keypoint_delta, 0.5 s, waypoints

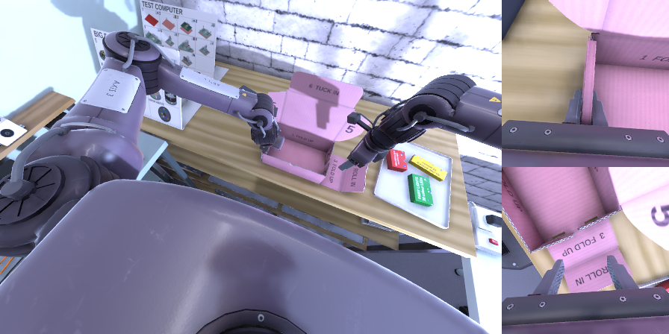R 332 494 283, -2 99 13, 69 -8 72, 65. L 81 579 416, 20 87 45, 91 0 -41, 10. Base. Head 24 62. Camera 601, 0 89 46, 100 0 0

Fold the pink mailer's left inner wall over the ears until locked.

R573502434488490590535485506 L499510498499497507507498503 B500500500
